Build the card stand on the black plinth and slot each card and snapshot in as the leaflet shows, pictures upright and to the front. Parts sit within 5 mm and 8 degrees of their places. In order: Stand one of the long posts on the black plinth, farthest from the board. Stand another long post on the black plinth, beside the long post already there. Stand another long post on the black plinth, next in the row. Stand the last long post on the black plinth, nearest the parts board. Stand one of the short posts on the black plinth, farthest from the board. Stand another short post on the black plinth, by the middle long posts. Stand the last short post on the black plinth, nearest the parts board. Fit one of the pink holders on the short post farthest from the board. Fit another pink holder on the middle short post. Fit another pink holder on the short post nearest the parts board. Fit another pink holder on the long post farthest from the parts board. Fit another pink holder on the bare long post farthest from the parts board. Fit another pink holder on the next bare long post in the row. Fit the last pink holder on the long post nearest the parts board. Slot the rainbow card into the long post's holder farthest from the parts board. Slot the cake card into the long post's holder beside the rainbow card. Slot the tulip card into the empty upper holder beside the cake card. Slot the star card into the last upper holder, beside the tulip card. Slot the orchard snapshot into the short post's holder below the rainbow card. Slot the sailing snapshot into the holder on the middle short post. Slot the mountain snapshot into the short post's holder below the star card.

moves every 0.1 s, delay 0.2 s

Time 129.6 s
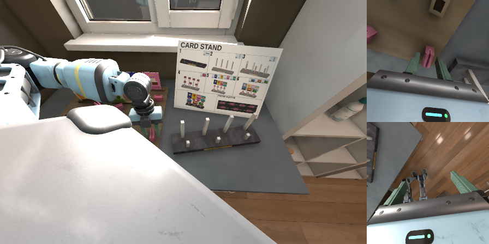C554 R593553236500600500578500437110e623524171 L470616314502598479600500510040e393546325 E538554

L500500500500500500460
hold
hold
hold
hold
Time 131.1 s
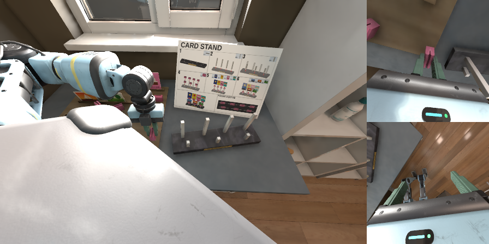C554 R593553236500600500578500437110e623524171 L473607310501598479600499500020e395544327 E538554

L539484477500519500500
L541486481500519500500e563493521
L543487483500519500500e564491516
L544488486500519500500e562493510
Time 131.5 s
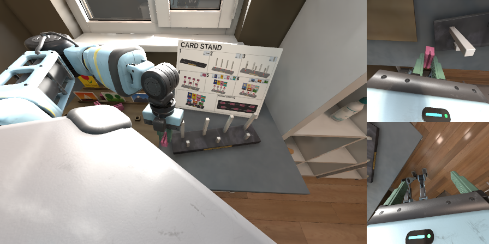C554 R593553236501600500578500437110e623524171 L489599300494598480596500472020e416543338 E538554

L545489489499518500500e560495504
L546490492499518500500
L547491495500519500500
L548492498500519500500
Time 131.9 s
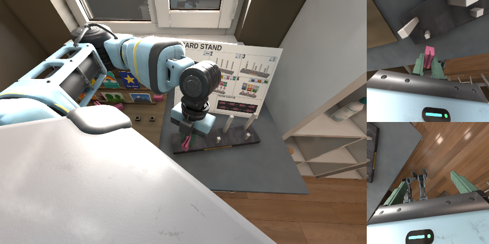C554 R593553236501600500578500437110e623524171 L508594294488598482584500446020e444540343 E538554

L547493501500519499500
L547495504500519499500
L547496508501518499500
L547497511501518500500e541495482
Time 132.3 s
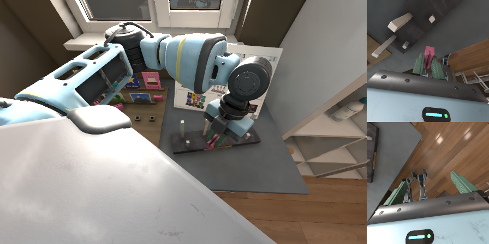C554 R593553236501600500578500437110e623524171 L529591293484598485565499424020e467539339 E538554

L547498514500519500500e539495480
L545500518500519499500e536497479
L543502522501518499500e532497478
L538505524501517499500
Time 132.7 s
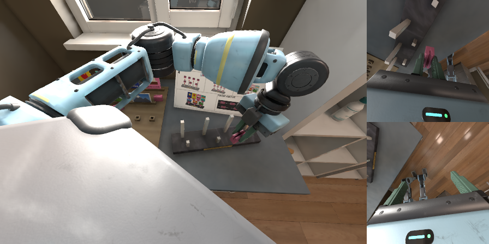C554 R593552236501600500578500437110e623524171 L552590299480598491538499408020e489537329 E538554

L532508524500516499500
L521509519501512499500
L511509513501507500500
L505506507
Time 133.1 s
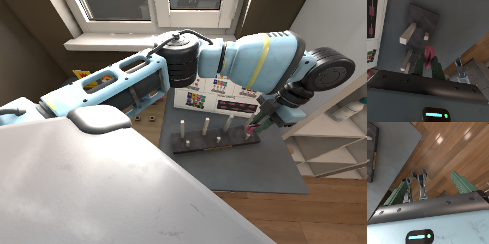C554 R593553236501600500578500437110e623524171 L565592307479598495517499402020e499537321 E538554

L502503504500501500500
hold
hold
hold
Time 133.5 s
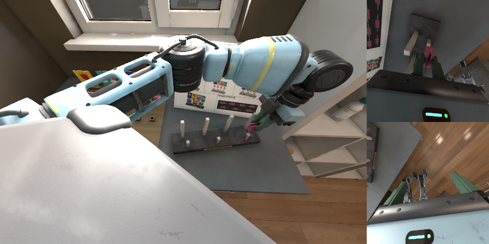C554 R593553236500600500578500437110e623524171 L568594310479598497513500401020e502539318 E538554

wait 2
L500508500500500499500
L501515501500499499500
L501519501
L501518501
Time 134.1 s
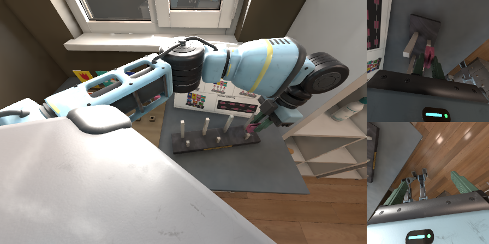C554 R593553236500600500578500437110e623524171 L568597310479598497513500401020e502539319 E538554

L500514500
L500509500
L500507500
L500506500
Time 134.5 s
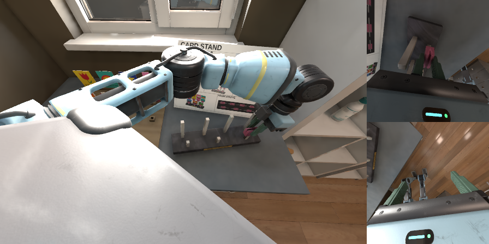C554 R593553236500600500578500437110e623524171 L568604310479598497514499401020e502544318 E538554

L500506500
L500505500
L500505500
L500504500
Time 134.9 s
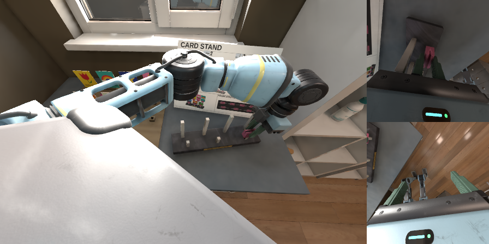C554 R593553236500600500578500437110e623524171 L568606310479598497514499401020e502545318 E538554

hold
hold
L500502500500500500517
hold
hold
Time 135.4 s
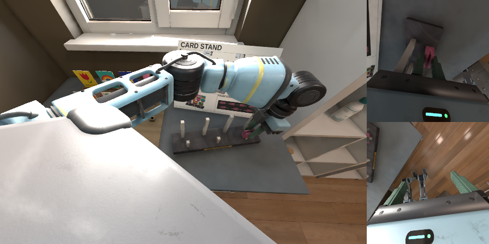C554 R593553236500600500578500437110e623524171 L568607310480598497514500401020e502546318 E538554

hold
hold
hold
L502492500e502492499
L503483500
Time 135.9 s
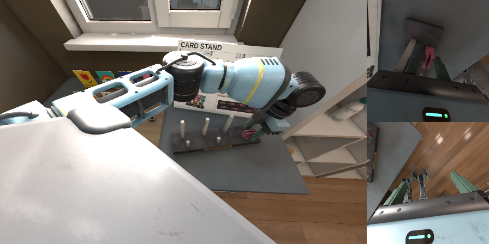C554 R593553236500600500578500437110e623524171 L568608310480598497514500401037e502546318 E538554

L501477499
L497476496500499499500
L485473493501498499500
L472470491501498499500
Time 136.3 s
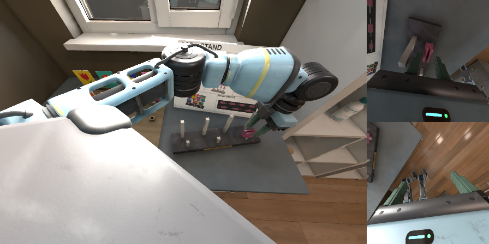C554 R593552236500600500578500437110e623524171 L568600310480598497514500401037e502542318 E538554

L461471493500497499500e463482527
L454474497500497498500e458485528
L450479501500497498500e453491527
L448484504500497499500e451494524
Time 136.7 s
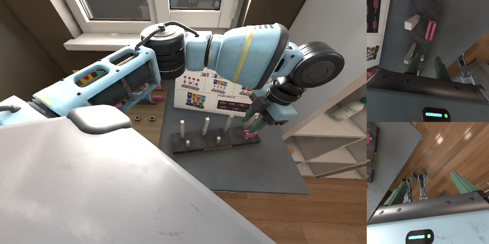C554 R593553236500600501578500437110e623524171 L555588307483598497518500402037e492536327 E538554

L447488507500497499500e451496520
L447491509499497499500e448497517
L446494512499497499500e444499514
L446497514500496499500e443502510
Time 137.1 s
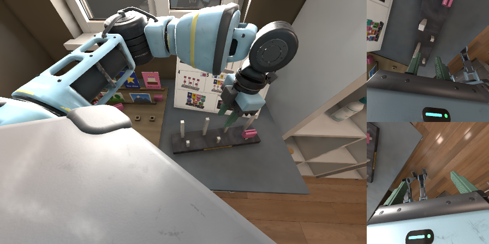C554 R593553236500600501578500437110e623524171 L533581309486599497522500402037e471532337 E538554

L447499516500496499500e441503506
L448501517500497499500e442504501
L448503518500497499500e439506497
Re500498499 L449504518500497499503e440505492
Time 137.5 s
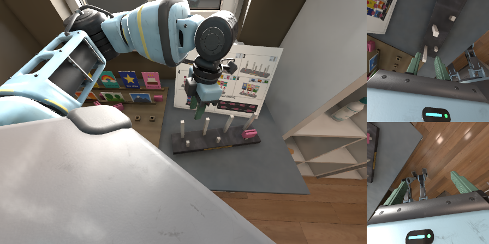C554 R593552236500600500578500437110e623523171 L510579316489599497527500404037e446532342 E538554

L449506519500497499500e439508487
L450506520501497498500e441507481
L450509520501497499500e442507477
L451509521501497499500
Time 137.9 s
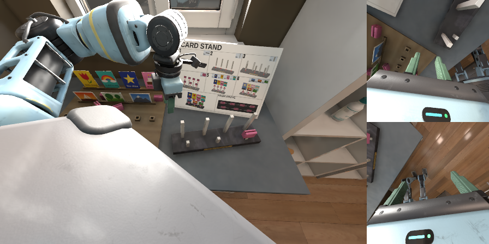C554 R593552236500600500578500437110e623523171 L487581324491600497531500405040e419534339 E538554

L451512522500497499500
L452512522500497499500
L453513522501497499500
L453515522501497498500
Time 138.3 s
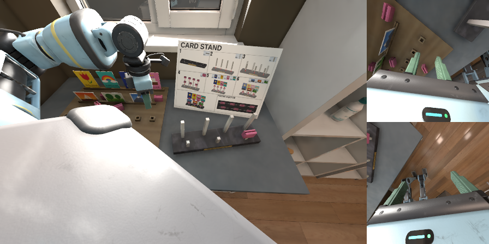C554 R593553236500600500578500437110e623524171 L466586334494600497536499407040e395539327 E538554

L453516522501497498500
L454517522501497499500
L455519522501496499500e479503472
L456521521501496498500e482504475
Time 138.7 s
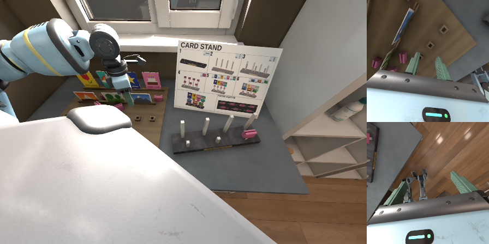C554 R593553236500600501578500437110e623524171 L446593344497600498540500408040e379540312 E538554

L459522519501497498500e486502478
L464521517502498499500e491500485
L475519511501498500500
L487514506
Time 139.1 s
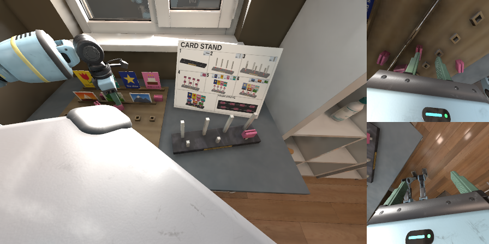C554 R593553236500600501578500437110e623523171 L427602353499600499544499410040e371541301 E538554

L494508502
L498503501
L499501500
hold
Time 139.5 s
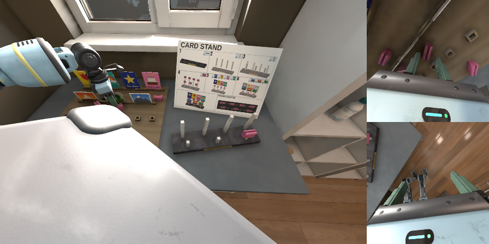C554 R593553236500600500578500437110e623524171 L421607356500600499545500411040e370541299 E538554

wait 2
L501504502
L502509503501500499500
L502512502
L500513501500500500500
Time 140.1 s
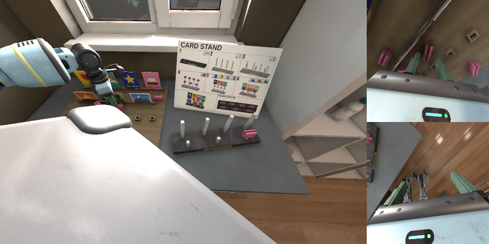C554 R593553236500600500578500437110e623524171 L421608356499600500545500411040e370541299 E538554

L500513500
L500511500
L500507500
L500505500
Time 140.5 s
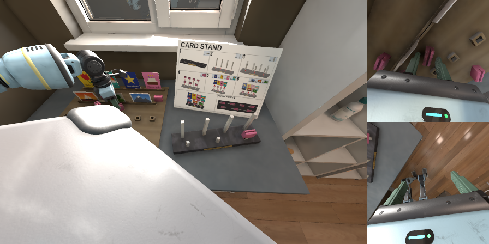C554 R593553236500600500578500437110e623524171 L422614356500600500545500411040e371541301 E538554

hold
hold
L500500500500500500461
hold
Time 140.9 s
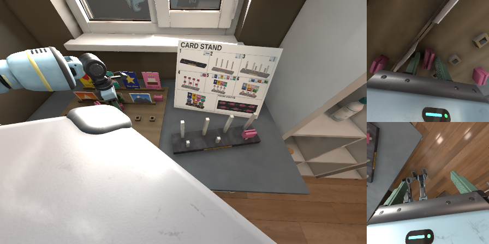C554 R593553236500600500578500437110e623524171 L422616356500600500545500411040e371541301 E538554

hold
hold
hold
hold
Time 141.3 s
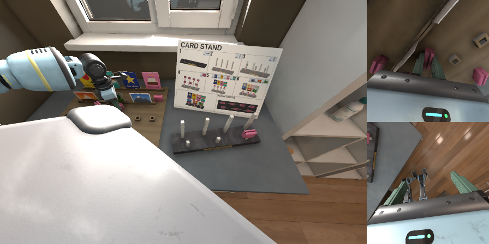C554 R593553236500600500578500437110e623524171 L422616356500600500545500411020e371541301 E538554

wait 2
L500492500
L500483500
L500472499
L500463499
L500456500e497502495
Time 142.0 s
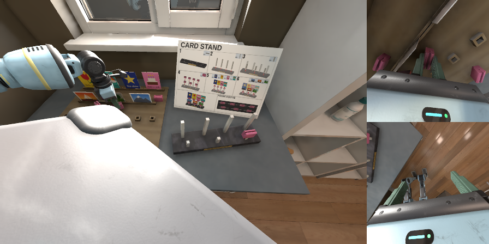C554 R593553236500600500578500437110e623524171 L422611356500600500545500411020e370540300 E538554

L500455500e499503498
L500463499e500501500
L502471497499501500500e501499502
L508475490499502500500e501500502
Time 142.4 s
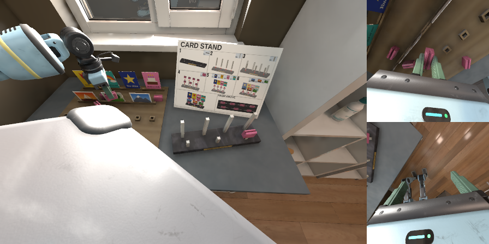C554 R593552236500600500578500437110e623523171 L422592356500600501545500411020e370540298 E538554

L514476482500502500500
L522477474500503500500
L529478468500503500500
L534480467500503500500
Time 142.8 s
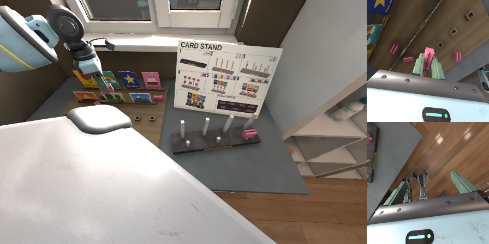C554 R593553236500600500578500437110e623524171 L426581350500600500543500410020e370540299 E538554

L536483467499504500500
L538486468499504500500
L541488469499503500500
L542490471499503500500
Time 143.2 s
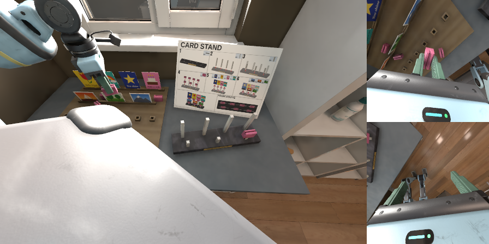C554 R593553236500600500578500437110e623524171 L438574338500600501539501408020e372539303 E538554

L543492472499504500500
L545495473499504499500
Re500501500 L546497475500503499500e542490537
L547499476500503500500
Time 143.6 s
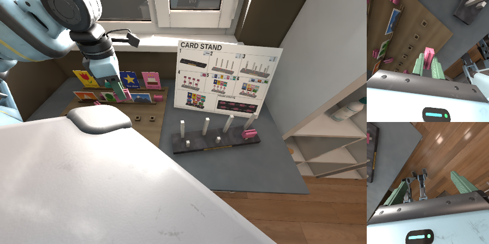C554 R593553236501600500578500437110e623524171 L456569325499600500534501406020e383537317 E538554

L548500478500504500500
L548503480499504500500
L548505482499503499500e556493523
L549508484500503499500e558494518
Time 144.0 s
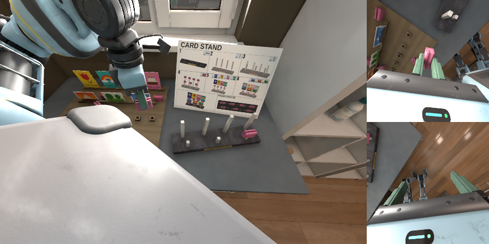C554 R593553236501600500578500437110e623524171 L476568314499600501529501404020e404533333 E538554

L550509486500503499500e558497514
L549512488500503500500e557499509
L549514491500504499500
L548517495500504499500
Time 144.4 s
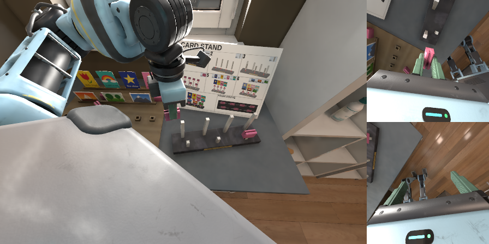C554 R593553236501600500578500437110e623524171 L498571306499600500524500403020e430531341 E538554

L547520497500503499500
L546524501501503499500
L544526504501504499500
L538527508500504500500
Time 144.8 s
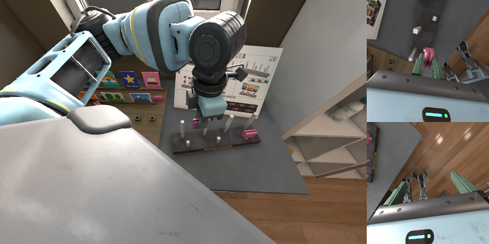C554 R593553236501600500578500437110e623524171 L521580302500600500519500402020e457535341 E538554

L531527510
L520523509500502499500e512509497
L510516507
L503508504
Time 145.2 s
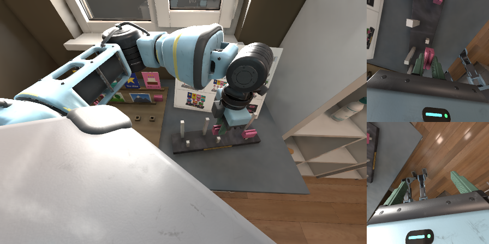C554 R593553236501600500578500437110e623524171 L535590304499600500515500401020e466540339 E538554

L501504502
hold
hold
hold
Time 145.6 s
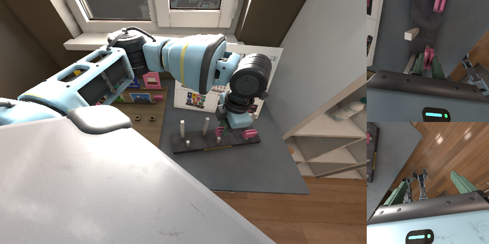C554 R593552236500600500578500437110e623524171 L538595306500600500513500401020e468541339 E538554

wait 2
L500507500
L499514501499499499500
L499517501
L500516500
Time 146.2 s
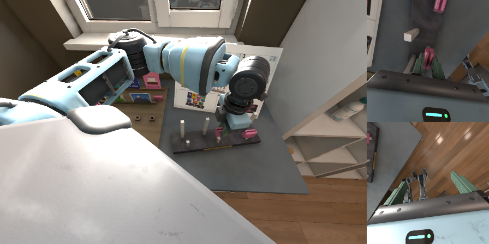C554 R593552236500600500578500437110e623524171 L538597306500600500513500401020e468542339 E538554

L501513500
L500509500
L500507500
L500506500
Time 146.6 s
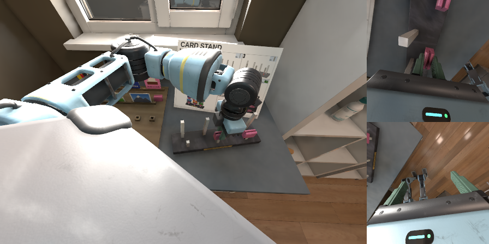C554 R593552236500600500578500437110e623524171 L538603306501600499514499401020e467546339 E538554

L500506500
L500506500
L500505500
L500504500
